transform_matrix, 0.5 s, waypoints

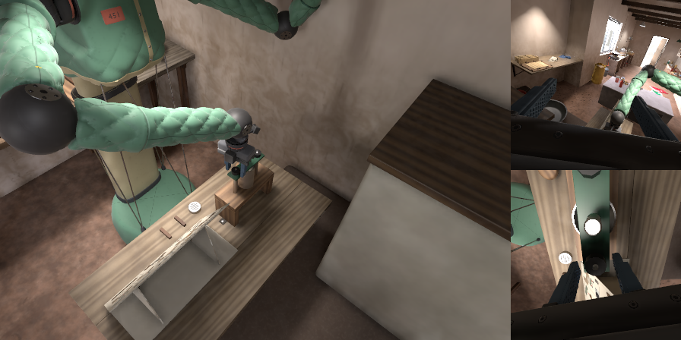R 656 -41 253, 0 0 -100, 99 13 -1, 48. L 702 409 855, 41 -91 -7, -91 -42 0, 110. Camera 1096 -593 1084, -35 54 -76, 79 60 6
right matrix: -0.134 0.991 -0.005 0.656 0.991 0.134 -0.002 -0.041 -0.001 -0.005 -1.000 0.253; gripper: 0.048
left matrix: 0.025 -0.910 0.415 0.702 -0.066 -0.415 -0.907 0.409 0.998 -0.005 -0.070 0.855; gripper: 0.110

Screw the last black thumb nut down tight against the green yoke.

right matrix: -0.944 0.331 -0.006 0.656 0.331 0.944 0.000 -0.041 0.006 -0.002 -1.000 0.253
left matrix: 0.025 -0.910 0.414 0.702 -0.065 -0.415 -0.908 0.409 0.998 -0.004 -0.069 0.855
